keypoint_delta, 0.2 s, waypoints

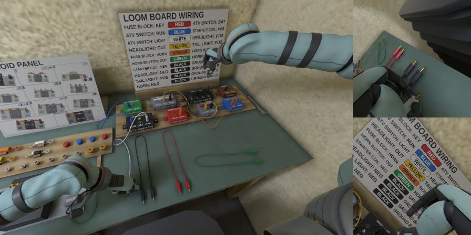R 124 282 503, -7 96 25, -26 -26 93, 12, tips 12 22 104, 13 57 105, 6 37 63. L -149 535 135, 0 100 0, -98 0 -19, 2, tips 15 -29 90, 15 -48 91, 5 -38 53. Base. Head -16 43. Camera 545, 2 74 67, 100 -2 0

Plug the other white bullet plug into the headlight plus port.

R500500500501501496499499504t500500500i500500500m500500500 L500498500504500501495500499t501491496i501507497m500500500 B500500500 E499500
